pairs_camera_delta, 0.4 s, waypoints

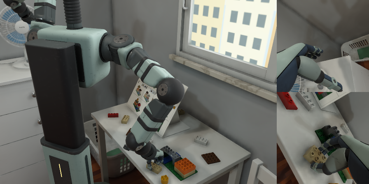R 68 324 1104, 1 89 45, 64 -35 68, 29, tips 13 17 105, 20 58 105, 5 59 105, -8 34 56. L -559 -317 1427, 1 90 43, -41 40 -82, 81, tips 13 10 103, 18 -89 104, 3 -90 105, -11 -90 102. Base. Camera 792, -1 -90 -43

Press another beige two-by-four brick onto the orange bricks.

R: position x=+20 y=-41 z=-23 grip=-17 thumb thumb_x=+2 thumb_y=+21 thumb_z=-6 index index_x=-1 index_y=-11 index_z=-3 middle middle_x=+0 middle_y=-9 middle_z=-4 ring ring_x=+0 ring_y=+0 ring_z=-3 | L: position x=+0 y=+0 z=+0 | base forward=+0 left=+0 turn_left=+0.0
